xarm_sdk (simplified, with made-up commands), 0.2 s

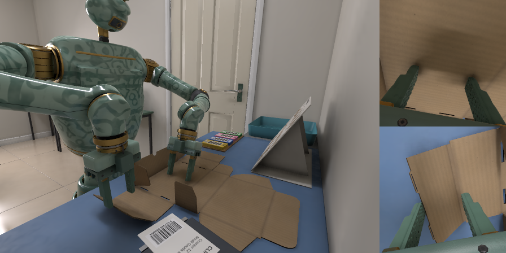R 488 -239 63, -1 7 -100, -4 100 7, 52. L 487 -10 17, 2 -33 -94, 100 4 0, 66. Base. Camera 841 -466 328, -55 80 -24, 82 57 2
right.set_servo_cartesian([488.3, -238.9, 63.2, 175.9, -0.2, -177.9])
right.set_gripper_position(402)
left.set_servo_cartesian([487.5, -10.5, 17.3, 179.8, 19.4, 92.3])
left.set_gripper_position(509)
base.move(0.0, 0.0, 0.0)

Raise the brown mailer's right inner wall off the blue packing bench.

right.set_servo_cartesian([488.4, -212.5, 70.0, 174.4, -0.2, -177.7])
right.set_gripper_position(386)
left.set_servo_cartesian([486.7, -11.1, 6.1, 179.8, 19.6, 91.9])
left.set_gripper_position(513)
